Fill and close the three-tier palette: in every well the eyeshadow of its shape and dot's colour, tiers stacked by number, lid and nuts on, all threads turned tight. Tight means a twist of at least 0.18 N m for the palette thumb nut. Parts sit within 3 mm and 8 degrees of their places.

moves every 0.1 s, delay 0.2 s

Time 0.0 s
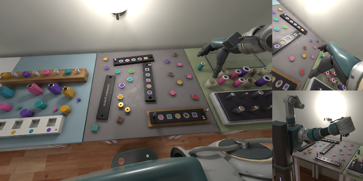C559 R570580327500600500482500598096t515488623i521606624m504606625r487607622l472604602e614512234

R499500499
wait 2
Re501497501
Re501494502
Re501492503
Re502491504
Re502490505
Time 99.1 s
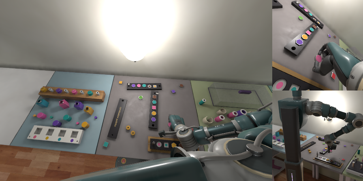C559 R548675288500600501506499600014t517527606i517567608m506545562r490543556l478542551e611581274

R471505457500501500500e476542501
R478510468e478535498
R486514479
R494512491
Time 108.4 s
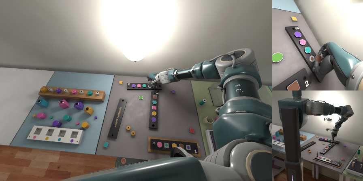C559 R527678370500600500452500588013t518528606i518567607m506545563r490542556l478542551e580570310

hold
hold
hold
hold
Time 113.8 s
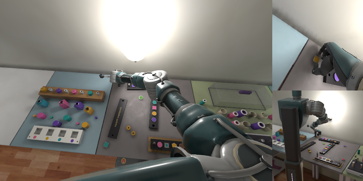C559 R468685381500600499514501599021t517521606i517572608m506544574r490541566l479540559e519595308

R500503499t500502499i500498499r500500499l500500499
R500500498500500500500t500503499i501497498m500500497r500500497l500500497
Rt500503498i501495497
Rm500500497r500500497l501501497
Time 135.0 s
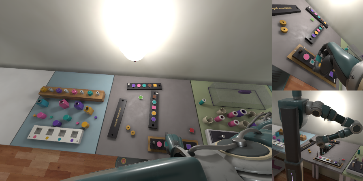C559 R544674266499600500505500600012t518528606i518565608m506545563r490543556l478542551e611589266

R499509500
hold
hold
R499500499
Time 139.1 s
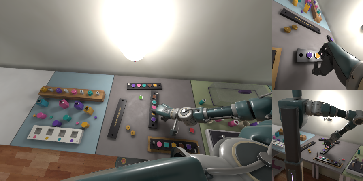C559 R533675312494600507413491548022t516521607i517572608m506544574r490540566l478539560e608568286

R496500517497480495500
R498500507499489498500
hold
hold
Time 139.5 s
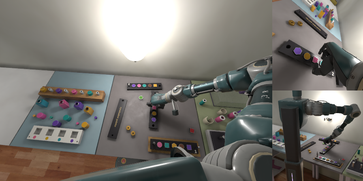C559 R531676323499600501401499516022t516521607i517572608m506544574r490540566l478539560e598562299

hold
hold
hold
hold
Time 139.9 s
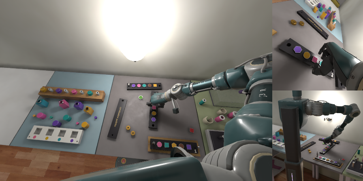C559 R531676324499600501401499513022t516521607i517572608m506544574r490540566l478539560e597563300

hold
Rt501498504i500504505m500500504
Rt501490513i501514514m499505523
Rt501478517i503525516m498528544
Rt500471512i505526510m498552544
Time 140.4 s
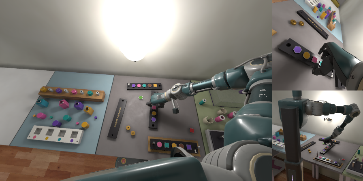C559 R531676324499600501401499513024t517520609i517575611m506543577r490540566l478539560e597563300

Rt501477504i506518502m500555527
Rt498488499m503534507
Rt498495499i503503500m502518501
Rm501507500
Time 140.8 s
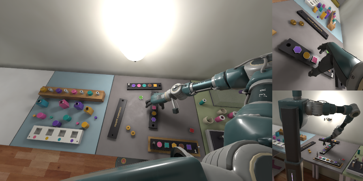C559 R531676324499600501401499513096t517490624i523604624m505599625r490540566l478539560e597563300

hold
hold
R498502499t500503501i500494501m500498500
R497505499t500508501i500489501m500492500
R497506499t500513502i500486501m500488500
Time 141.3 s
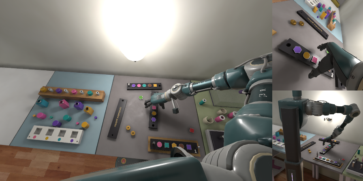C559 R531676324499600501401499513096t515488623i524605624m506606625r490540566l478539560e597563300

R499506499t500512501i500495500m500488500
R499507499t500504500i500496500m500495500
R499507499t500502500i500498500m500496500
R499507498i500499500m500499500
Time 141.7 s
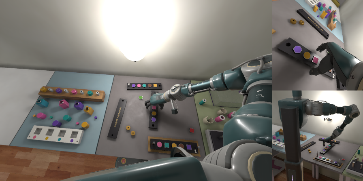C559 R530679324499600501401499513077t515501625i524593626m506593625r490540566l478539560e596566300

R499507498t500509501i499496501m500495500r500500498l501501498
R499506498t500503500i500496500r499500500l501500500
R499505499t500507500i500490500m500491500r500500501
R499503499t500507499m500488500r500500501l500500501
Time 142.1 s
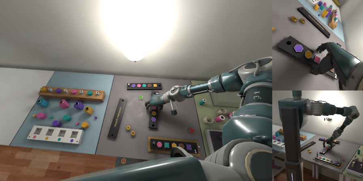C559 R530682324499600501401499513070t515505625i524590626m506590625r490540565l479539559e596568300

R499501499t500508500i500490500m500488500
Rt500509500i500489500m500488500
Rt499500500i500495500m500499500
Rt500512499i499497499m500495498r500500498l500500498
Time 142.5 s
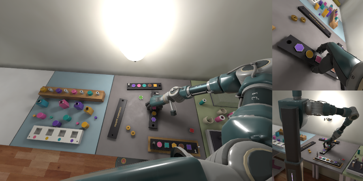C559 R530683324499600501401499513053t516511625i524579626m506579626r490540566l479539560e596569300

Rt501524496i499494498m500491496r500500497
Rt502531494i499490498m500487496l501500497
Ri499488498r500500497
Rt502530494i499484498m500483496r500500497l501501497
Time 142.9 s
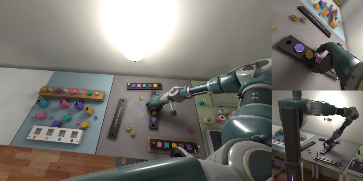C559 R530683324499600501401499513051t515512625i524578625m506578625r490540564l478539558e596569300

hold
R499498499r500500497l500500498
R499494499l500500498
R500489499r500501497l500500498
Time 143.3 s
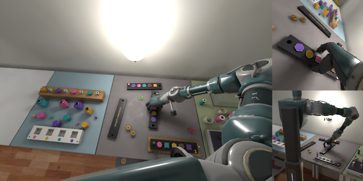C559 R530683324499600501401499513050t516512625i524578626m507577625r490540561l479540555e596569300

R500479500500502500500
R500473499500504499500r500501498l500501498
R499478499500504499500
Rr500501498
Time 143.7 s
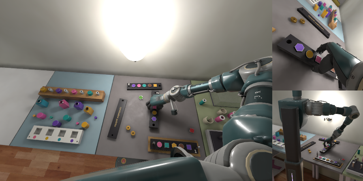C559 R530678324499600501401499515050t516512625i524577626m507577626r490541558l479540553e597562300

hold
hold
Rr499502499l500501499
R499500499
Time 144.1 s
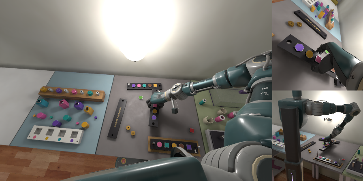C559 R530674324500600501402500517050t516512625i524577626m507577626r490542556l478541551e597560300

Re502503497
Re502503496
R499499499e500502496
Re499501497
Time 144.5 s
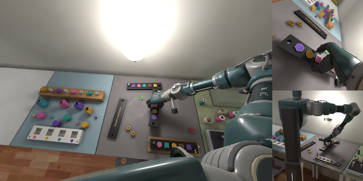C559 R530675323500600500401500517050t516512625i524577626m507577626r490543556l478542551e597562300

Re498500497
Re498500496
Re498500495
R499499498e498500495
